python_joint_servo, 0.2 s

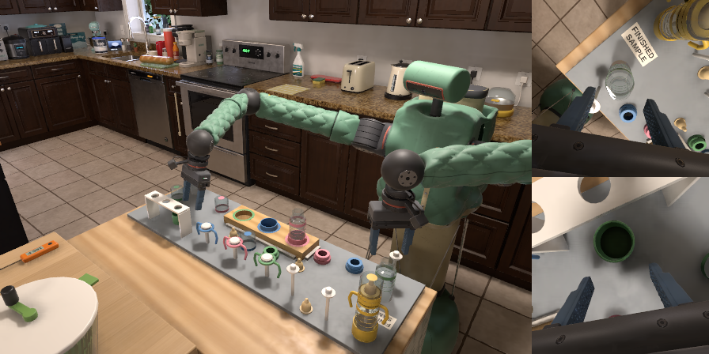R joints 123 65 -120 96 94 -77 39, 821 -532 69, 26 -4 -97, -18 -98 0, 74. L joints 125 36 -114 98 -63 84 -86, 779 138 162, 0 0 -100, 63 -77 0, 65. Torso joints 483. Base. Camera 1522 375 721, -69 -57 -45, -63 78 -1
right.servo_j([2.144, 1.131, -2.093, 1.674, 1.634, -1.339, 0.679])
right.gripper.move(0.074)
left.servo_j([2.187, 0.622, -1.995, 1.707, -1.091, 1.469, -1.499])
left.gripper.move(0.065)
torso.move(0.483)
base.move(0.000, 0.000, 0.000)

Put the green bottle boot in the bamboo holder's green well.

right.servo_j([2.119, 1.096, -2.102, 1.618, 1.644, -1.308, 0.655])
left.servo_j([2.187, 0.623, -1.995, 1.708, -1.091, 1.468, -1.498])
